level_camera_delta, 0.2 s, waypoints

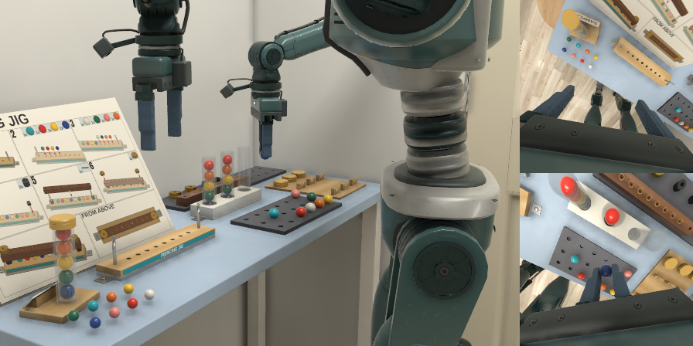R 13 295 1482, 0 100 -1, -19 1 98, 20. L -150 181 1029, 0 100 0, 20 0 98, 110. Base. Camera 431, 0 23 97, 100 0 0

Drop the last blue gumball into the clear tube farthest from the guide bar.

R477468536501500500497 B500500500
